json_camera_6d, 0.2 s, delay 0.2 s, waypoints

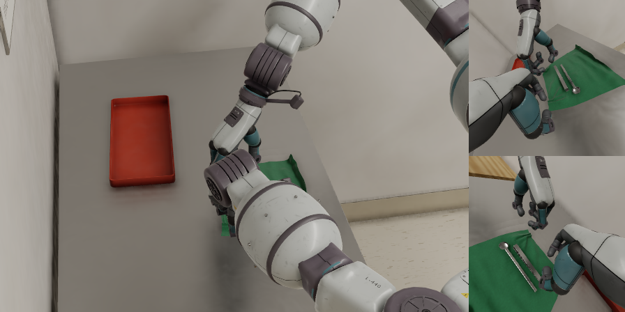R 5 39 1715, 7 77 63, -82 40 -40, 14, tips 24 33 134, 26 82 135, 9 54 92. L -11 137 1599, 0 78 63, 26 61 -75, 13, tips 24 -35 133, 26 -82 135, 8 -54 93. Base. Camera 1135, -1 -79 -61
{"right": {"position": [0.005, 0.039, 1.715], "rotation": [0.566, 0.489, -0.664, -0.822, 0.403, -0.403], "gripper": 0.014, "thumb": [0.024, 0.033, 0.134], "index": [0.026, 0.082, 0.135], "middle": [0.009, 0.054, 0.092]}, "left": {"position": [-0.011, 0.137, 1.599], "rotation": [0.965, -0.167, 0.203, 0.263, 0.606, -0.751], "gripper": 0.013, "thumb": [0.024, -0.035, 0.133], "index": [0.026, -0.082, 0.135], "middle": [0.008, -0.054, 0.093]}, "base": [0.000, 0.000, 0.000]}

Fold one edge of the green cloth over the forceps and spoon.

{"right": {"position": [-0.007, 0.036, 1.725], "rotation": [0.748, 0.378, -0.546, -0.661, 0.495, -0.564], "gripper": 0.014, "thumb": [0.024, 0.033, 0.133], "index": [0.026, 0.082, 0.135], "middle": [0.009, 0.054, 0.092]}, "left": {"position": [-0.019, 0.131, 1.626], "rotation": [0.984, -0.110, 0.140, 0.178, 0.626, -0.759], "gripper": 0.013, "thumb": [0.024, -0.035, 0.133], "index": [0.026, -0.082, 0.135], "middle": [0.008, -0.054, 0.093]}, "base": [0.000, 0.000, 0.000]}
